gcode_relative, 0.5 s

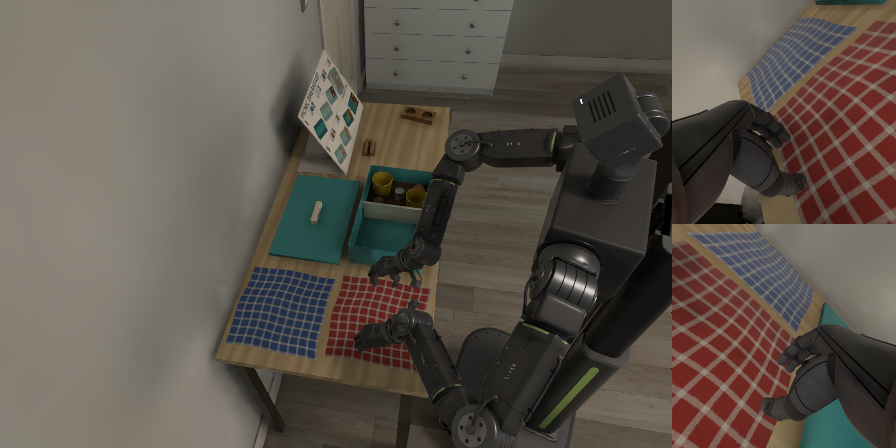R 476 117 52, 2 0 -100, 97 24 2, 41, tips 12 13 105, 18 66 106, 4 66 105, -11 66 102, -23 68 92. L 430 300 53, 2 0 -100, -97 -24 -2, 40, tips 12 -13 104, 17 -66 106, 4 -66 105, -10 -66 102, -23 -68 92. Base. Camera 198 788 1229, 34 -54 -77, -89 -45 -7

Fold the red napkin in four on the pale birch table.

T1 G91 G1 X4.9 Y-2.0 Z-24.2 A-0.1 B0.1 C0.5 S40.4
T2 G91 G1 X4.3 Y-0.7 Z-23.6 A0.4 B0.3 C0.5 S39.9
